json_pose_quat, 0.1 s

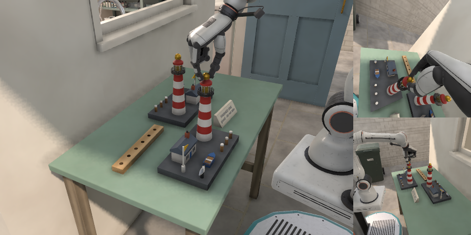R 465 181 280, 0 0 -100, 48 88 0, 7, tips 17 46 176, 22 85 178, 9 64 89, -15 61 80, -31 59 73. Base. Camera -68 939 666, 57 -64 -51, -76 -65 -2
{"arm": {"position": [0.465, 0.181, 0.280], "rotation": [0.002, -0.249, -0.969, 0.000], "gripper": 0.007, "thumb": [0.017, 0.046, 0.176], "index": [0.022, 0.085, 0.178], "middle": [0.009, 0.064, 0.089], "ring": [-0.015, 0.061, 0.080], "little": [-0.031, 0.059, 0.073]}, "base": [0.000, 0.000, 0.000]}

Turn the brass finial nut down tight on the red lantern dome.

{"arm": {"position": [0.466, 0.180, 0.282], "rotation": [0.002, -0.259, -0.966, 0.002], "gripper": 0.000, "thumb": [0.028, 0.072, 0.168], "index": [0.026, 0.059, 0.168], "middle": [0.009, 0.063, 0.089], "ring": [-0.015, 0.061, 0.079], "little": [-0.030, 0.059, 0.073]}}
